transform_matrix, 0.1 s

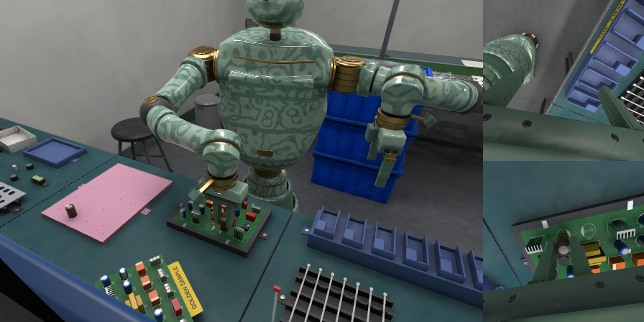R 552 -48 50, 0 0 -100, -23 -97 0, 21. L 405 311 171, -1 0 -100, 100 1 -1, 110. Base. Camera 1070 101 574, -82 -17 -54, -21 98 2
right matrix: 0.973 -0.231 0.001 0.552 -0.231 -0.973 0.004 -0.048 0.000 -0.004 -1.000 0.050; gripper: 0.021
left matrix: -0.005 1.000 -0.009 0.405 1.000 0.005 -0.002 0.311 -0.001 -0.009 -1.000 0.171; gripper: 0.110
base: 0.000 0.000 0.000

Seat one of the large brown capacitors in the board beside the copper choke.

right matrix: 0.973 -0.231 0.001 0.553 -0.232 -0.973 0.004 -0.048 0.000 -0.004 -1.000 0.043; gripper: 0.015
left matrix: -0.005 1.000 -0.008 0.405 1.000 0.005 -0.001 0.311 -0.001 -0.008 -1.000 0.171
